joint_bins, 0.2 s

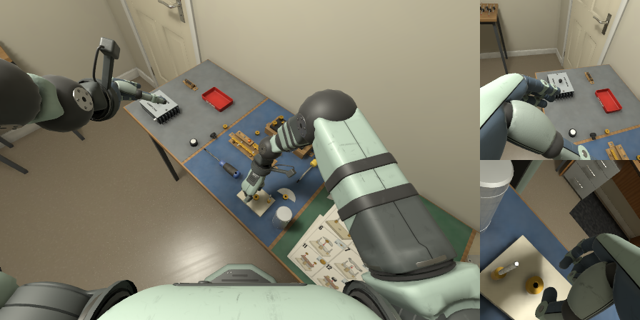R joints 102 -15 -2 80 -35 -35 -104, 415 -52 51, 7 -13 -99, -71 69 -14, 17, tips 14 19 91, 14 60 92, 6 36 62, -9 34 55. L joints 156 51 51 136 63 13 62, 485 199 433, 51 -58 -63, -62 -76 19, 81, tips 13 10 103, 18 -89 104, 3 -89 105, -11 -90 102. Torso joints 831. Base. Head 0 58. Camera 124 2 748, 53 0 -85, 0 -100 0

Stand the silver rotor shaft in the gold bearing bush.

143 132 138 141 136 124 125 53 128 128 128 128 128 128 128 128 128 128 128 128 128 128 128 128 128 128 128 255 128 128 128 128 128 128 128 128 128 128 128 128 127 128 128 128 128 128
